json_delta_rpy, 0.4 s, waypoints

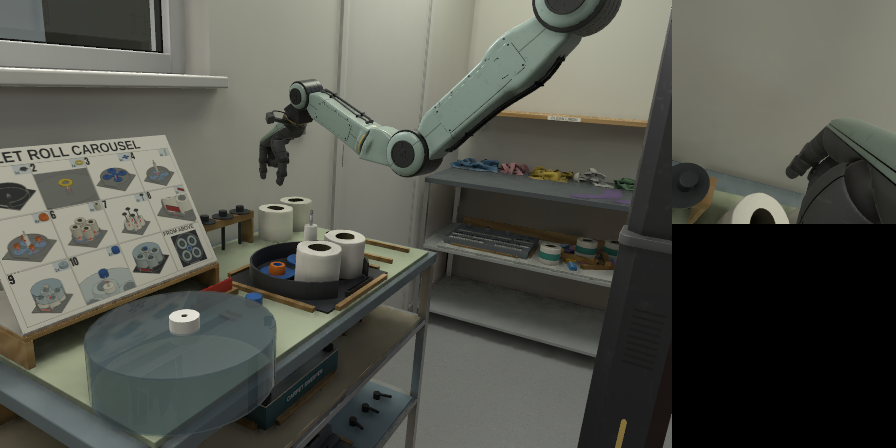R 811 -85 1068, 0 0 -100, 94 -33 0, 40, tips 20 25 148, 20 116 151, 8 52 88, -14 48 78. Base. Camera -119 988 1342, 53 -80 -27, -82 -56 5

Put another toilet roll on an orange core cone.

{"arm": {"position": {"x": 0.1, "y": 0.0, "z": 0.0}, "grip": 0.34, "thumb": {"thumb_x": 0.0, "thumb_y": 1.0, "thumb_z": 0.7}, "index": {"index_x": -0.6, "index_y": -1.6, "index_z": -1.1}, "middle": {"middle_x": 0.0, "middle_y": 0.0, "middle_z": 1.0}, "ring": {"ring_x": 0.0, "ring_y": 0.0, "ring_z": 1.0}}, "base": {"forward": 0.2, "left": 0.0, "turn_left": 0.0}}
